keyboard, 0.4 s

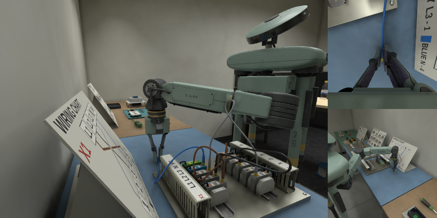R -28 287 567, 0 100 0, -99 0 -13, 6. Base. Camera 307, 0 19 98, 100 2 0

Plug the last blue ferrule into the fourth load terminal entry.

> a2 r42 s10 k3 e5 j6 x6
